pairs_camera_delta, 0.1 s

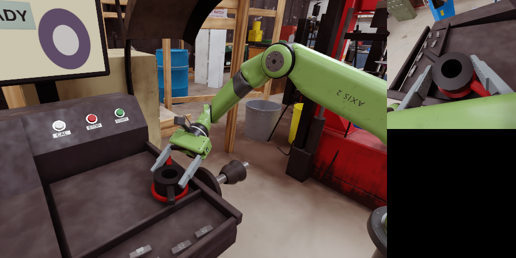R -66 124 556, -51 72 -46, -82 -25 51, 83. Camera 1243, 2 -91 -42

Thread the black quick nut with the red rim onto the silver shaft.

position x=+11 y=-47 z=-5 rotation rx=+0.5 ry=+1.0 rz=+0.3 grip=-18
